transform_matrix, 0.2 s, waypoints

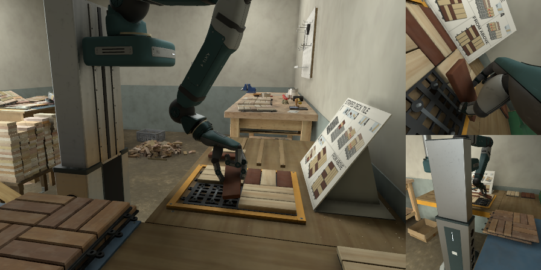R 386 -87 76, 21 -27 -94, 98 2 22, 26, tips 15 18 124, 15 74 125, 6 45 63. Base. Camera 483 -857 366, -22 95 -22, 97 23 0
matrix: 0.045 0.976 0.213 0.386 0.961 0.016 -0.275 -0.087 -0.272 0.218 -0.937 0.076; gripper: 0.026; thumb: 0.015 0.018 0.124; index: 0.015 0.074 0.125; middle: 0.006 0.045 0.063
base: 0.000 0.000 0.000

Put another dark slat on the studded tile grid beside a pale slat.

matrix: 0.046 0.976 0.213 0.380 0.961 0.015 -0.277 -0.084 -0.274 0.217 -0.937 0.061; gripper: 0.011; thumb: 0.016 0.033 0.121; index: 0.017 0.060 0.123
base: 0.000 0.000 0.001
